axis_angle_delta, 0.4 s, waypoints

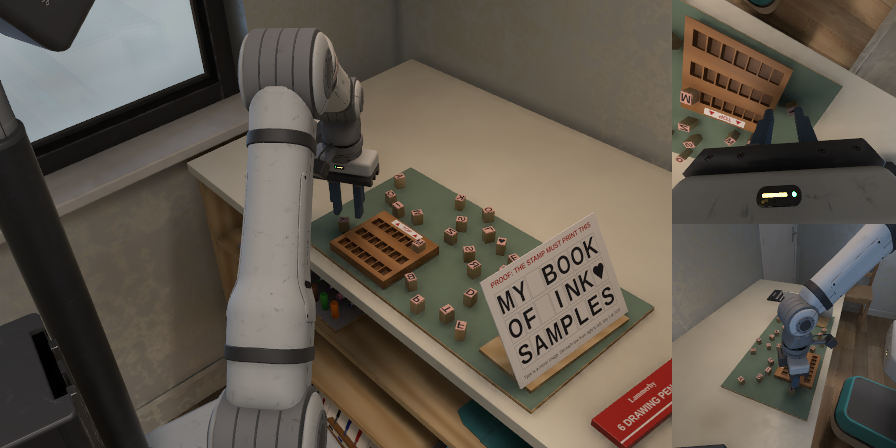R 429 454 67, 0 0 -100, -62 78 0, 30. Camera -80 -481 876, 36 70 -62, 86 -51 -8

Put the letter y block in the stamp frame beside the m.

position: -0.8 1.5 -0.8; rotation: -0.01 0.00 1.00 14.1
